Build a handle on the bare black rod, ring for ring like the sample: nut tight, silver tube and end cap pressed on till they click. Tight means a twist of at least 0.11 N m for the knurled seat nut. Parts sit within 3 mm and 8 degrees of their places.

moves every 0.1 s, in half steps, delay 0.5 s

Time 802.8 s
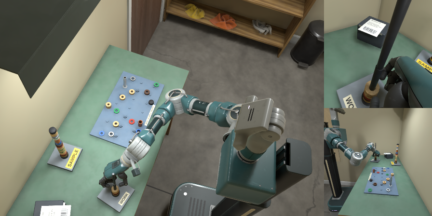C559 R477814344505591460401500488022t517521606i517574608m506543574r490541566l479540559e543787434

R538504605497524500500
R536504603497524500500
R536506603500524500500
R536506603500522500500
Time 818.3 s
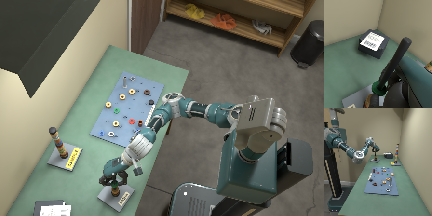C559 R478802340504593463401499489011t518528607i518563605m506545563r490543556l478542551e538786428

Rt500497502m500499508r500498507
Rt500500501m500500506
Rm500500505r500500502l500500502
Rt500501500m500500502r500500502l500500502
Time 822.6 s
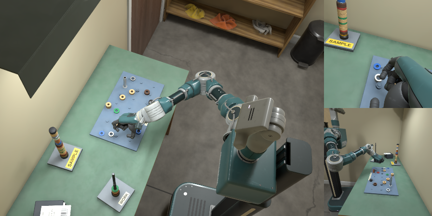C559 R482813406479592466414499551025t517520607i517575608m506544574r490541566l479539559e577783460

R512506607500538500500
R512508607500538500500
R511512606502538501500
R512524598502536501500
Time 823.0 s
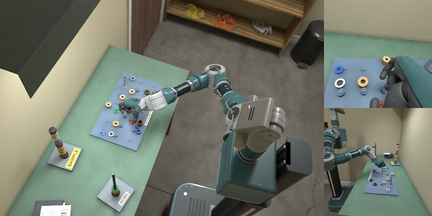C559 R485814433470592474434500575025t517520607i517575608m506544574r490541566l479539559e590775466

R511532587500534500500
R508534562500526500500
R506526536500518500500e497506497
R503514515503510500500e496502499
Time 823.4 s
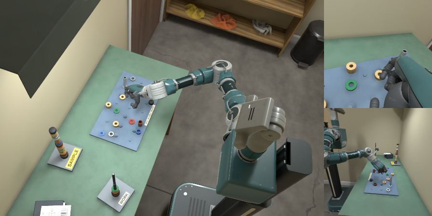C559 R487816453464591481454500589025t517520607i517575608m506544574r490541566l479539559e594772468

hold
hold
R503498497500500500500
R501498498
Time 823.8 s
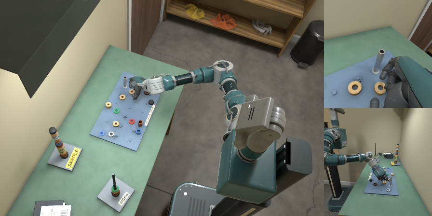C559 R489822470461591488473501596025t517520607i517575608m506544574r490541566l479539559e596772467

R500504503
R499512507
R499518510
R501520511t500503500i500497500
R502520504t501506500i501491500
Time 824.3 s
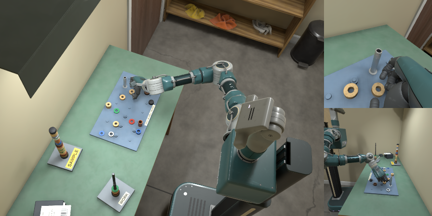C559 R489824471461591490476500597025t517520607i517575608m506544574r490541566l479539559e596772467

R503518500i500495500
Ri500494500
R501502498i500496500
Rt499497499i500499499
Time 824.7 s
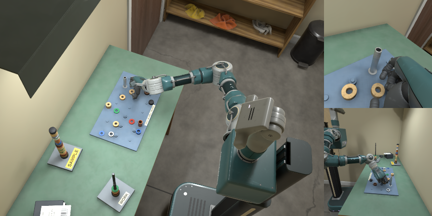C559 R489826473461591490476500597025t517520607i517575608m506544574r490541566l479539559e595773467

Rt499499499i500498498m500500499
Rt500503498i501496497m500500497r500500497l500500498
Rt500505499i501495498
Rm500500497r500500497l501500497
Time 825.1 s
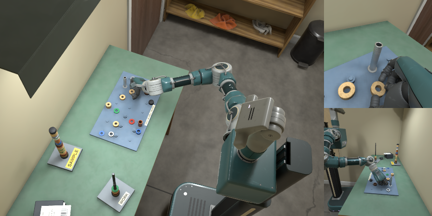C559 R489830474461591490476500597016t517525607i517568608m506544574r490541566l479539559e596775466

Rt500505498i501493498m500500497r500500497
R500496497m500500497l501501498
R501486498500498500500i501492498m500500497r500500497l500500498
R501472498t500504498m500500497l500500498
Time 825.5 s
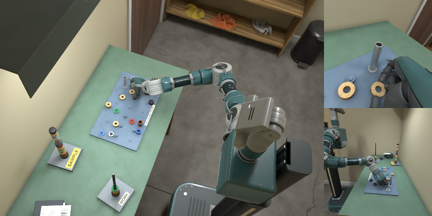C559 R489830474461591490476500597016t517524606i518566607m506544573r490541565l479539559e595775466

R501454498500492500500m500500497r500501497l500500498
R499440492500486500500
R498428467500478500500m500500497r500501498l500501498
R496424436500472500500
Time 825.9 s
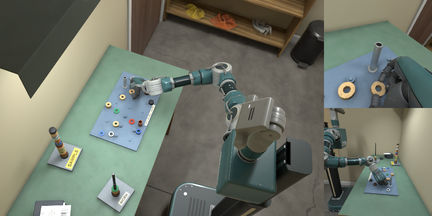C559 R489830474461591490476500597014t517526606i517566608m507544569r490540561l479539556e595775466

R494424417500470500500m500501498r500501498
R492428410500470500500
R492432407500468500500t499504498l500501499
R493432406499468502500e479492500
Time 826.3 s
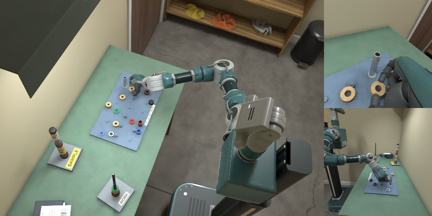C559 R488821473461591488471500596014t518526607i517566608m507544565r490541558l479540553e597770468

R493430406499470502500e470494498
R492430407500470500500
R492430407500468500500
R492430407500468500500
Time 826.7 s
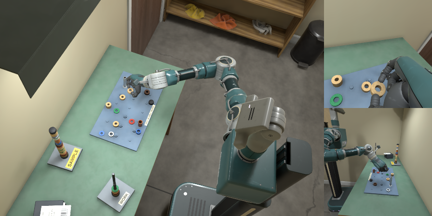C559 R487806458465592481452500588014t518526607i517566608m507545563r490542556l478541552e596766469

R493430406498470499500
R493432406498470499500
R493432406500468500500
R493432406500468500500
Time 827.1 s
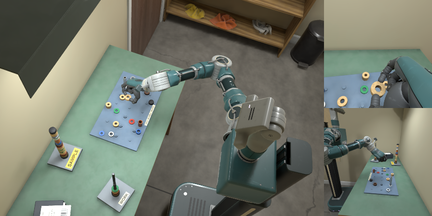C559 R485792438469591473434500575014t517526607i517566608m507545563r490542556l478542551e590766469

R491432404500470500500
R491436401500470500500e420480467
R492446397499468502500
R492460394500468500500
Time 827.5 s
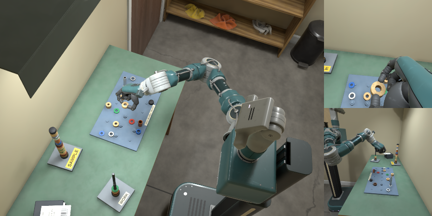C559 R483776417477591466417500556014t517526607i517566608m507545563r490542556l478542551e572768465

R491478389500468500500
R491492383500468500500
R491506383499468502500
R491514386499468502500
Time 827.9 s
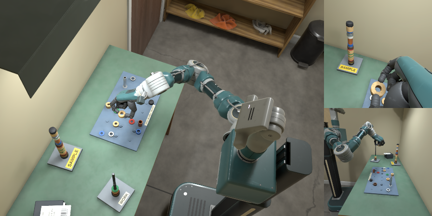C559 R482764399484591463408500539014t517526607i517566608m507545563r490542556l478542551e559765459

R493518390500470500500
R494516398500474500500
R496512421499480502500
R500508448499486502500
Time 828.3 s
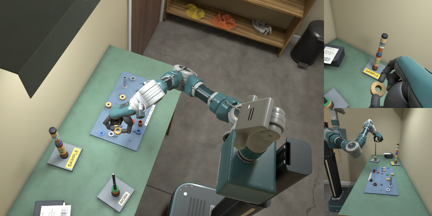C559 R480759376494592460401500516014t517526607i517566608m507545563r490542556l478542551e543763448

R501504474
hold
hold
hold
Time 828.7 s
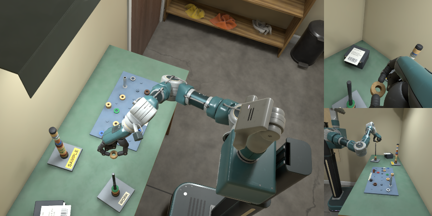C559 R477762354503592460400500494014t517526607i517566608m507545563r490542556l478542551e532765435

R504500483
R507502467
R508504460
R507506464
